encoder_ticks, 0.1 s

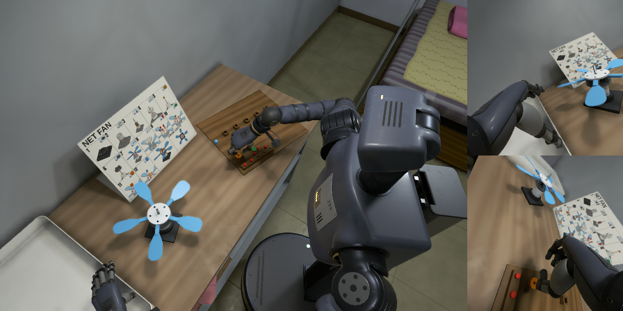R joints -34 52 20 134 51 -59 -6, 363 -334 107, 8 -9 -99, 88 47 3, 12, tips 17 28 106, 17 66 108, 6 43 74, -10 40 66, -21 39 59. L joints 48 41 -46 64 120 -47 -56, 668 212 151, 16 -54 -82, -67 55 -50, 96, tips 15 12 123, 21 -106 124, 4 -106 125, -13 -107 122, -28 -104 102. Torso joints 723. Base. Camera 358 361 1088, 2 -57 -82, -99 -11 5
1656,2645,2275,3576,2634,1381,1983,12,17,28,106,17,66,108,6,43,74,-10,40,66,-21,39,59,2592,2514,1526,2773,3418,1518,1412,96,15,12,123,21,-106,124,4,-106,125,-13,-107,122,-28,-104,102,723,0,0,2048

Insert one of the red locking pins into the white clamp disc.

1496,2618,2418,3532,2801,1451,1737,12,17,28,105,17,66,108,7,43,74,-10,40,65,-22,39,59,2593,2514,1526,2775,3417,1519,1413,96,15,12,123,21,-106,124,4,-106,125,-13,-107,122,-28,-104,102,723,0,0,2048
